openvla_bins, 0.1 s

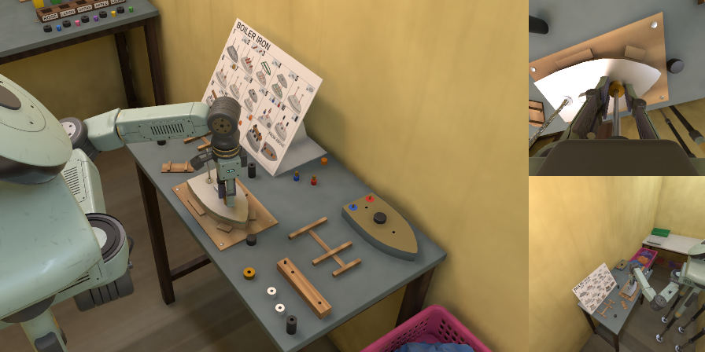R -90 50 1383, 0 74 67, 27 65 -71, 25. Base. Camera 1023, 0 -75 -67

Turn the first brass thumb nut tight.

128 128 128 128 128 128 47 128 128 128
